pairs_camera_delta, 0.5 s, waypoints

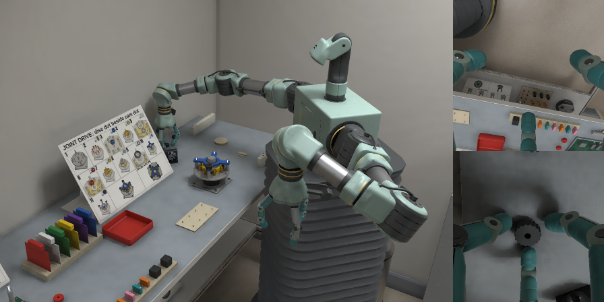R -269 -35 2164, -1 88 47, 68 35 -65, 39, tips 0 -28 147, 24 13 147, -24 14 147. L 149 191 1217, -1 88 47, 25 45 -86, 92, tips 0 54 147, 47 -27 147, -46 -27 146. Base. Camera 1004, 1 -88 -47

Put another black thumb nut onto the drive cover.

R: position x=+1 y=+3 z=+0 rotation rx=+0.0 ry=-0.1 rz=+0.4 thumb thumb_x=+0 thumb_y=+0 thumb_z=+0 index index_x=+0 index_y=+0 index_z=+0 middle middle_x=+0 middle_y=+0 middle_z=+0 | L: position x=+0 y=+0 z=+0 grip=+1 thumb thumb_x=+0 thumb_y=+0 thumb_z=+0 index index_x=+0 index_y=+0 index_z=+0 middle middle_x=+0 middle_y=+0 middle_z=+0 | base forward=+0 left=+0 turn_left=+0.0
